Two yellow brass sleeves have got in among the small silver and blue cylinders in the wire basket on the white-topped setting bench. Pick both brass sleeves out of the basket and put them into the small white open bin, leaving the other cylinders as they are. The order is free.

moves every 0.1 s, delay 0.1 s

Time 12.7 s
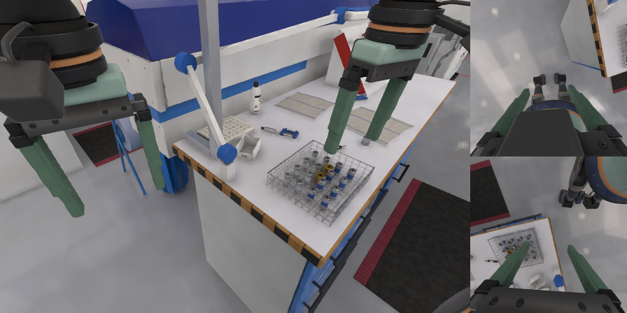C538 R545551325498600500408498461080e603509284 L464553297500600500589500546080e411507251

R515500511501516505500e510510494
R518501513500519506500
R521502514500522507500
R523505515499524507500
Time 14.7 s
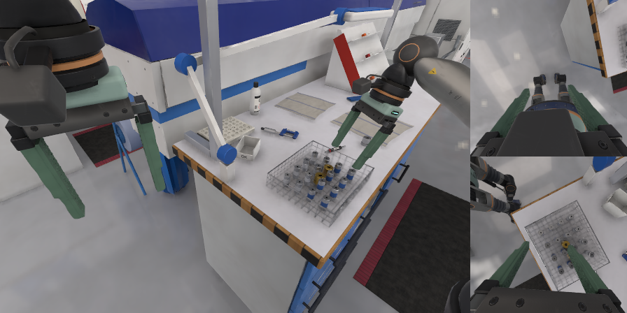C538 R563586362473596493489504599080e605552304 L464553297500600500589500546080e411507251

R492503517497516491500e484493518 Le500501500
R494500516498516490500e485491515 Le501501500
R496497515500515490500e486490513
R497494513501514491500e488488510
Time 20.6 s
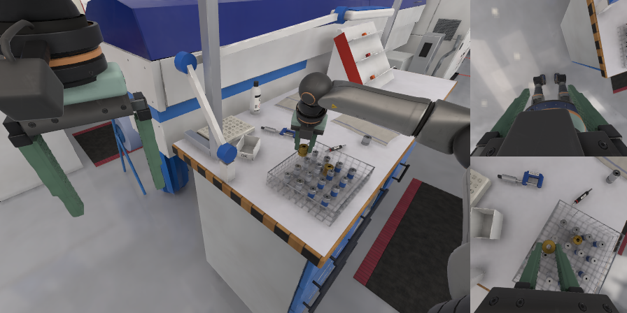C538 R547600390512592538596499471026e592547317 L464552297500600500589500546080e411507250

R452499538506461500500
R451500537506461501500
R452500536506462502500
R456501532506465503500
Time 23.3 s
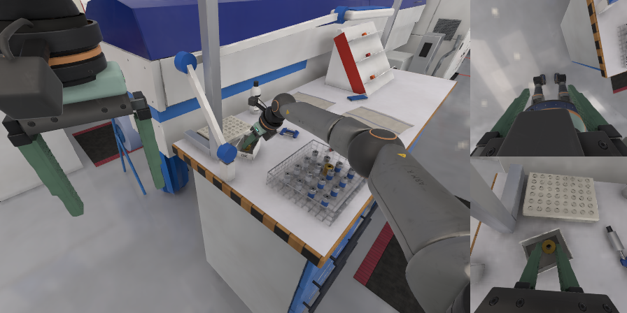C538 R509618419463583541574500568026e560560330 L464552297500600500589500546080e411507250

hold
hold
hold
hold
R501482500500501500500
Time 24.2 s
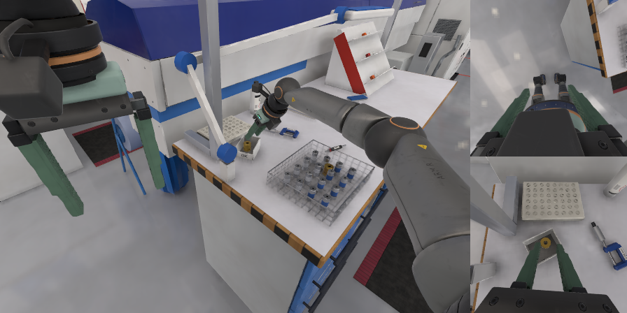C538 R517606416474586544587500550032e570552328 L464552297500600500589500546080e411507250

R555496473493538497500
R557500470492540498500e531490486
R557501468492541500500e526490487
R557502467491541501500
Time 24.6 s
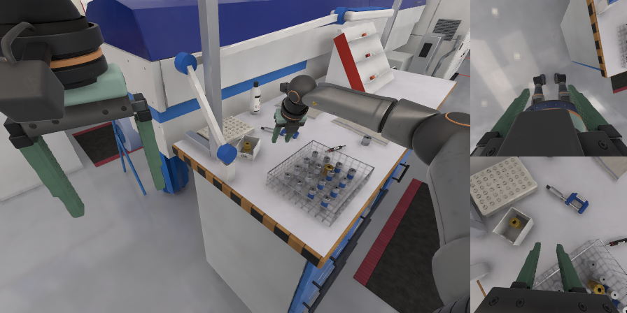C538 R542605403502591542600500494032e584548322 L464553297500600500589500546080e411507250

R555502467491540502500
R553502469492539503500
R550502470493537504500
R537506476495527503500
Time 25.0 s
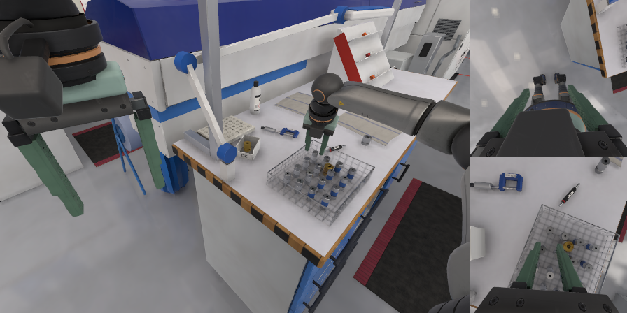C538 R565605389518595525580501440032e594548315 L464552297500600500589500546080e411507250

R523512485497517502500
R511511493498508501500
R503505498499503500500
hold
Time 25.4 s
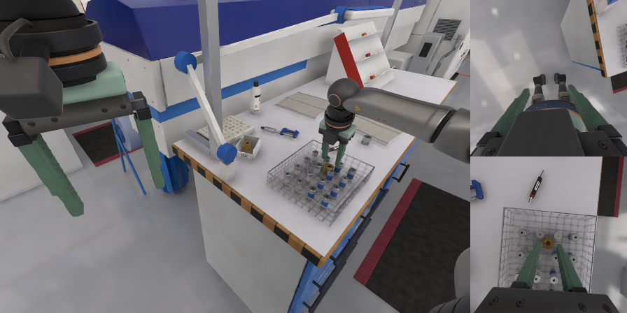C538 R571609385520596519569500427032e597549313 L464552297500600500589500546080e411507250

hold
hold
R500504500500499500504
R499510500
R500518500500499500500
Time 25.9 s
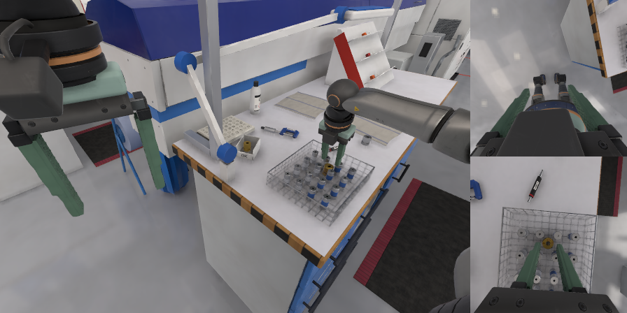C538 R571610385520596519569500428036e597549313 L464552297500600500589500546080e411507250

R500522501
R500518501
R499510500
R499504500
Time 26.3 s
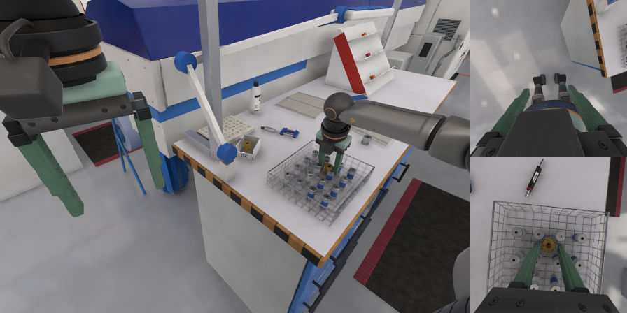C538 R571618385520596519570500428036e596551313 L464552297500600500589500546080e411507250

R500501500
hold
hold
R500500500500500500464
hold
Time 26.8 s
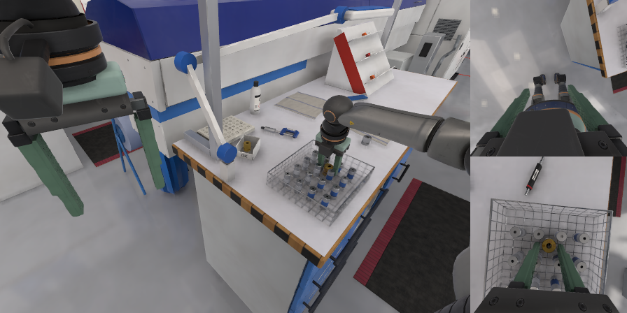C538 R571619385520596519570500428036e596551314 L464552297500600500589500546080e411507250

hold
hold
hold
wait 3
R499492499
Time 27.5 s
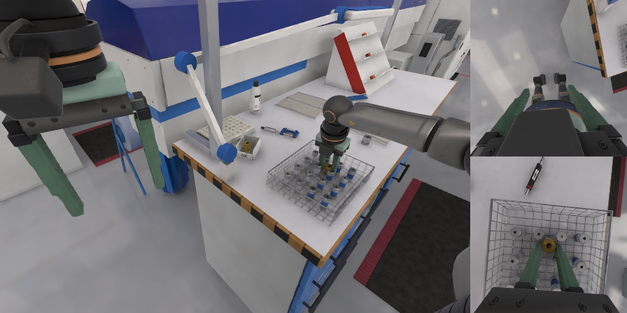C538 R571619385520596519570500428026e596551314 L464552297500600500589500546080e411507250

R499482499
R498469500500499500500
R494461501500497500500
R476466509501491499500
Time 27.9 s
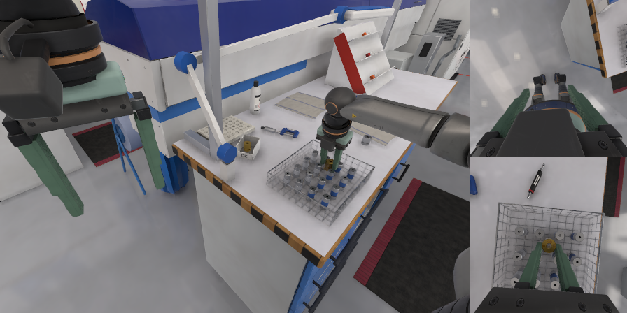C538 R571611385519596519570500429026e597550313 L464552297500600500589500546080e411507250

R457479517501485499500e474490520
R447490523500482499500e466489522
R444497524501481500500
R444499523501481500500
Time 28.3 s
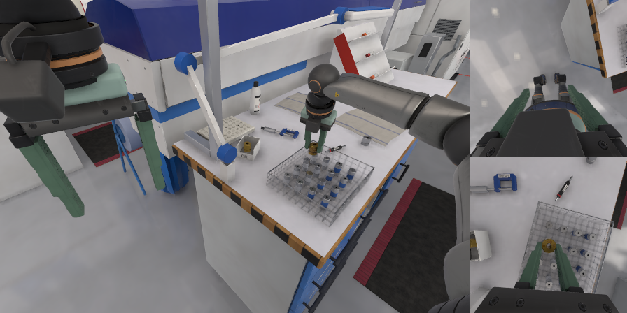C538 R552601393515596523585499447026e583545322 L464553297500600500589500546080e411507250

R441500523501481500500
R442500523501482500500
R443500523501482500500
R445501522501482500500
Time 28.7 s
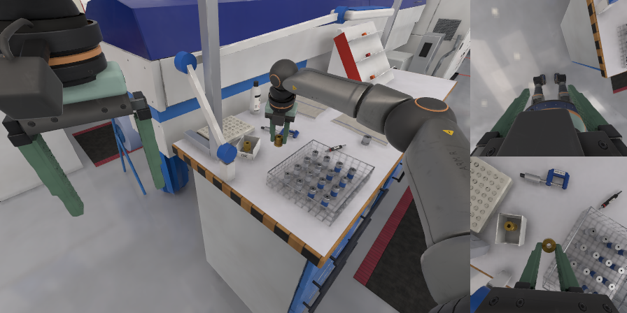C538 R530601402509596527595500469026e567545328 L464552297500600500589500546080e411507250

R451503519501484500500
R467509513502489500500
R482515508501494500500
R495511504
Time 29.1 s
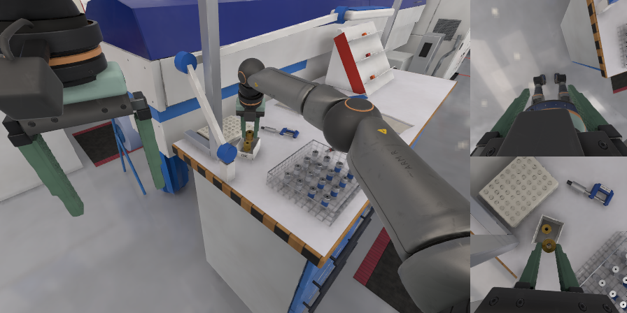C538 R509603409503595530600500492026e545547331 L464552297500600500589500546080e412507250

hold
R501499500
hold
R500499500
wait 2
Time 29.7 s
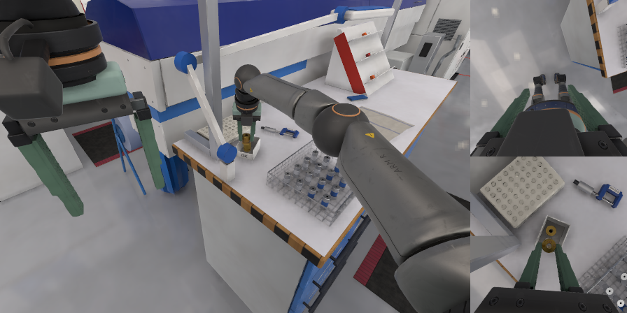C538 R507606410502595530600500494026e541549331 L464552297500600500589500546080e411507250

R501503501501502500500
R501507501501503500500
R501512501500502500500
R500516500
R499518500
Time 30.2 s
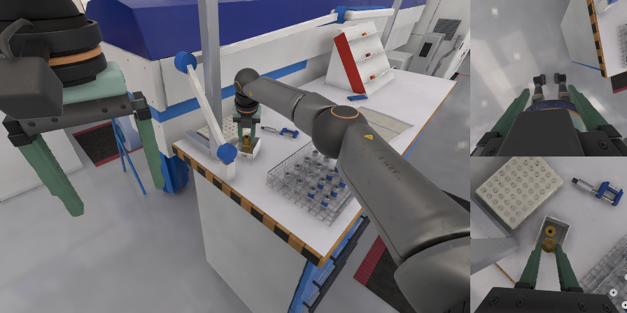C538 R508609411503595530600500491026e541550331 L464552297500600500589500546080e411507250

R500517500
R500516501
R500513502
R500509501
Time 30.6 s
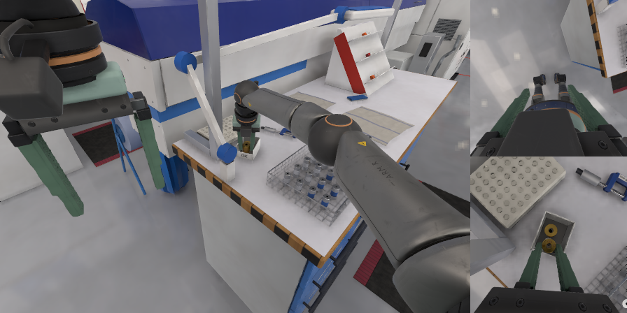C538 R508617411503595530600500491026e540554330 L464552297500600500589500546080e411507250

R501505501
R501502501
hold
hold
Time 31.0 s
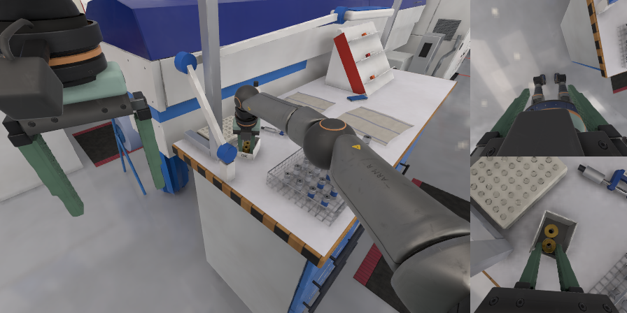C538 R508619412503595530600500491026e539555330 L464552297500600500589500546080e411507251

R500500500
hold
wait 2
R500501500500500500510
R500501500500500500504
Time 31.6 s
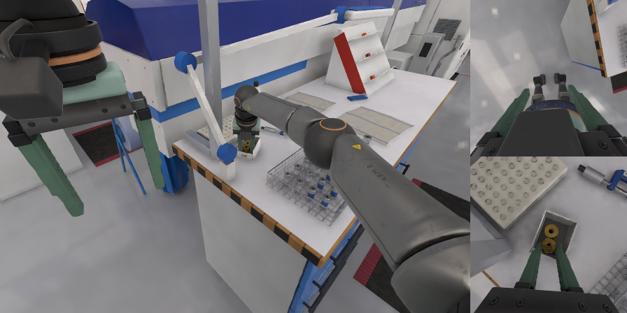C538 R508619411503595530600500491026e539555330 L464552297500600500589500546080e411507250

hold
hold
hold
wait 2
R499483499
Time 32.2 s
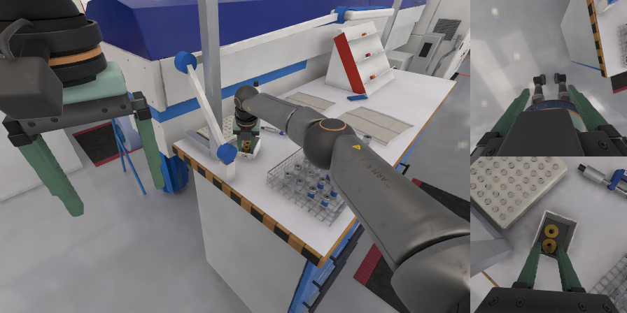C538 R508620411503595530600500491030e539555330 L464552297500600500589500546080e411507250

R499467498
R501456495
R503455490
R506459483
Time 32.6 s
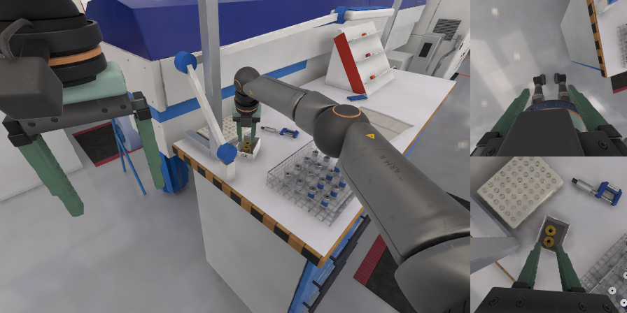C538 R508605410503595530600500491030e542549331 L464552297500600500589500546080e411507250

R507468477
R505483483
R502495493
hold
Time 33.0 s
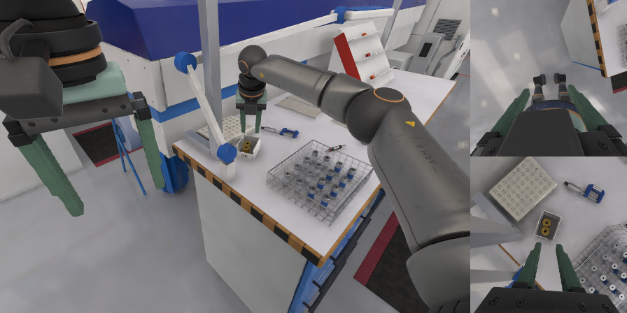C538 R510594403503595530600500491030e554542330 L464552297500600500589500546080e411507251

hold
hold
hold
hold
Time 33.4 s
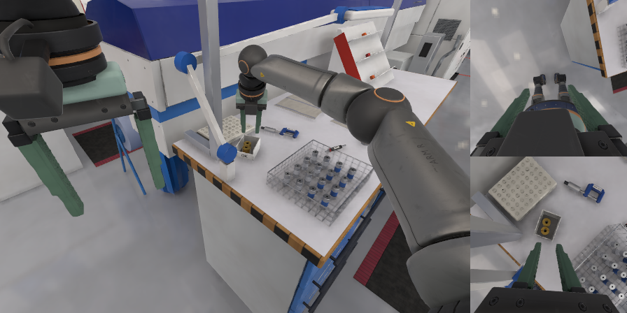C538 R510594402503595530600500491030e554542330 L464552297500600500589500546080e411507250

hold
hold
hold
hold
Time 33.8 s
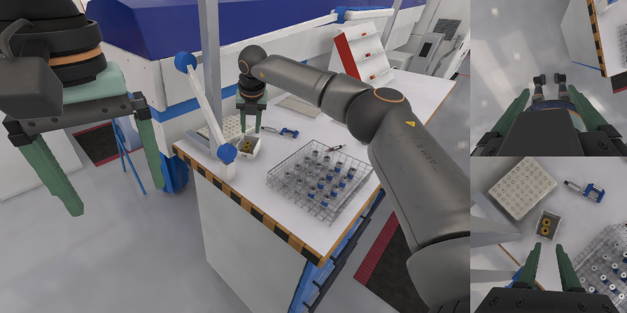C538 R510594402503595530600500491030e554542330 L464552297500600500589500546080e411507250

done
